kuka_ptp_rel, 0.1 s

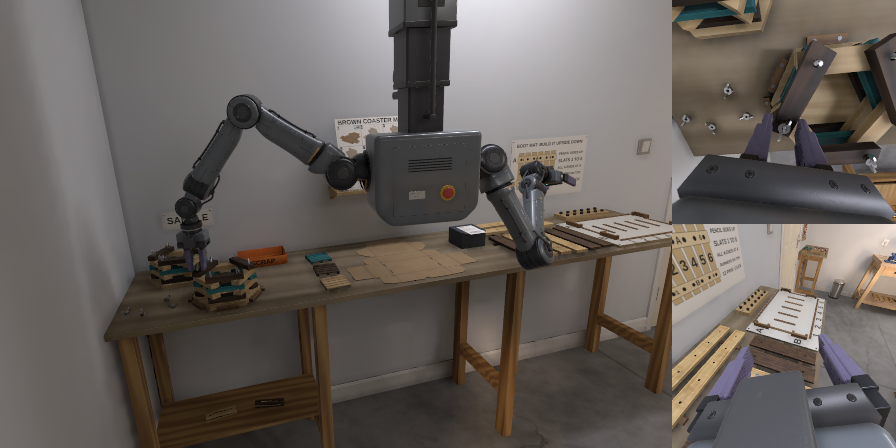R joints -23 18 57 138 4 -75 12, 258 -692 276, 36 -86 -36, -85 -46 25, 94. L joints -6 132 -76 99 -5 32 -92, 121 736 124, 0 0 -100, -15 -99 0, 33. Torso joints 517. Base. Camera -1219 447 620, 95 -14 -28, -15 -99 -5

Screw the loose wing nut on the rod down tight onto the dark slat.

L: PTP_REL {A1 0.39, A2 0.26, A3 -0.80, A4 -0.04, A5 0.28, A6 0.32, A7 -0.15}
